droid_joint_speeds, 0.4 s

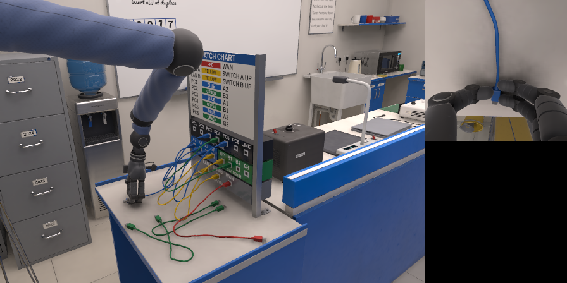R joints 81 11 -124 95 -52 1 -88, 578 67 806, -21 8 -97, -15 -99 -5, 7, tips 0 -16 158, 15 12 160, -15 15 161. Torso joints 905. Base. Camera 182 -1051 1464, 55 76 -34, 80 -59 -2

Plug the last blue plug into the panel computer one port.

[0.07, 0.03, 0.06, 0.14, -0.06, -0.01, 0.11, 1.00, 0.000, 0.000, 0.000, 0.000, -0.001, -0.001, 0.000, 0.000, -0.001, 0.000, 0.000, 0.000, 0.000]
